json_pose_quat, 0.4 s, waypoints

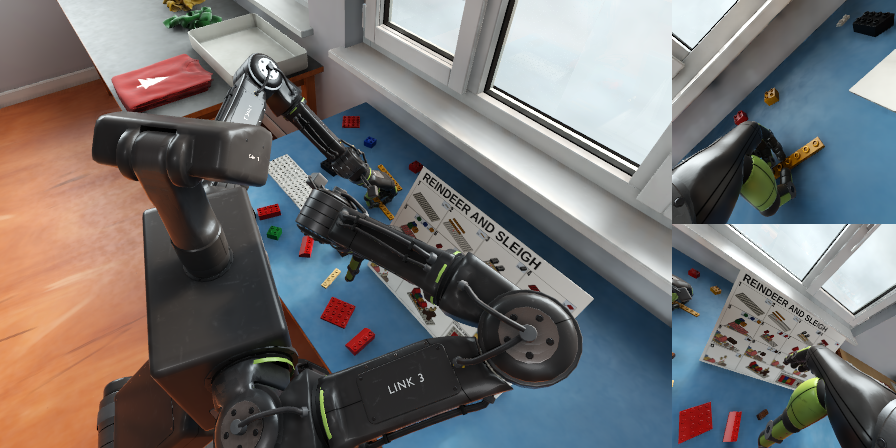R 295 12 258, 0 0 -100, 100 0 0, 96, tips 15 -12 123, 21 106 124, 4 106 125, -13 107 122, -28 104 102. L 472 378 -1, 0 0 -100, -99 -14 0, 4, tips 17 -32 106, 18 -59 108, 6 -44 74, -10 -40 66, -22 -39 60. Base. Camera 89 -373 875, 20 63 -75, 94 -33 -2
{"right": {"position": [0.295, 0.012, 0.258], "rotation": [0.000, 0.707, 0.707, -0.001], "gripper": 0.096, "thumb": [0.015, -0.012, 0.123], "index": [0.021, 0.106, 0.124], "middle": [0.004, 0.106, 0.125], "ring": [-0.013, 0.107, 0.122], "little": [-0.028, 0.104, 0.102]}, "left": {"position": [0.472, 0.378, -0.001], "rotation": [0.002, 0.753, -0.658, 0.001], "gripper": 0.004, "thumb": [0.017, -0.032, 0.106], "index": [0.018, -0.059, 0.108], "middle": [0.006, -0.044, 0.074], "ring": [-0.010, -0.040, 0.066], "little": [-0.022, -0.039, 0.060]}, "base": [0.000, 0.000, 0.000]}

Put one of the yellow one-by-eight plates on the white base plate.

{"left": {"position": [0.472, 0.378, 0.005], "gripper": 0.000, "thumb": [0.018, -0.038, 0.104], "index": [0.019, -0.052, 0.105], "middle": [0.006, -0.044, 0.068], "ring": [-0.010, -0.040, 0.061], "little": [-0.020, -0.039, 0.056]}}
